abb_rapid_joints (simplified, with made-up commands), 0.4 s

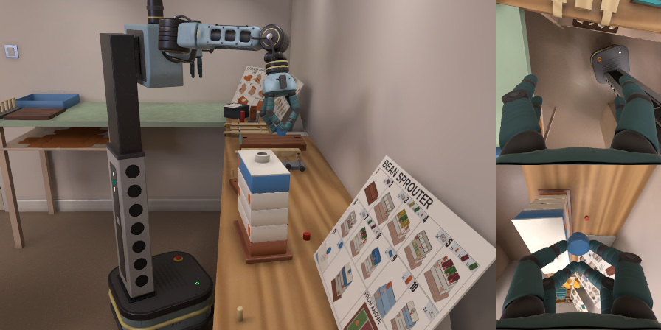R joints 73 124 -80 73 87 -77 -28, 117 -795 294, -4 -30 -95, 94 -33 7, 26, tips 19 -20 130, 19 21 131, -19 5 130, -19 -6 130. L joints 34 80 -19 133 94 -107 118, 342 308 302, 0 0 -100, -34 -94 0, 112, tips 19 66 131, 19 -66 131, -19 -66 131, -19 66 131. Torso joints 826. Base. Camera -477 -1650 543, 47 82 -32, 87 -49 1
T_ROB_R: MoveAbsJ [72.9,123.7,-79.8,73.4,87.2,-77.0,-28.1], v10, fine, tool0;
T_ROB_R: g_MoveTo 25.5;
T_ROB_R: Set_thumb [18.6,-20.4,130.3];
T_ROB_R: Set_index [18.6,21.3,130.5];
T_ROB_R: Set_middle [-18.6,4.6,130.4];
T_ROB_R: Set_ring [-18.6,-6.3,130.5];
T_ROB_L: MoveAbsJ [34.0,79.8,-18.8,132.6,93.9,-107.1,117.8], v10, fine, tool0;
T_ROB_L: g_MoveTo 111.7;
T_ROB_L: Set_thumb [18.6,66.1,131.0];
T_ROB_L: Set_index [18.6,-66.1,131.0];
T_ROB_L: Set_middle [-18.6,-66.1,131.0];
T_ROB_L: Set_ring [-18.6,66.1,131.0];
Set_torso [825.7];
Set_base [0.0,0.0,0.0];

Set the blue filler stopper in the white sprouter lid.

T_ROB_R: MoveAbsJ [75.1,123.5,-82.5,60.7,89.7,-75.3,-41.8], v150, fine, tool0;
T_ROB_R: g_MoveTo 10.6;
T_ROB_R: Set_thumb [18.6,-10.2,127.0];
T_ROB_R: Set_index [18.6,4.4,124.5];
T_ROB_R: Set_middle [-18.6,-10.0,122.3];
T_ROB_R: Set_ring [-18.6,8.4,122.8];
T_ROB_L: Set_index [18.6,-66.2,131.0];
T_ROB_L: Set_middle [-18.6,-66.2,131.0];
Set_base [-0.1,-0.2,0.0];
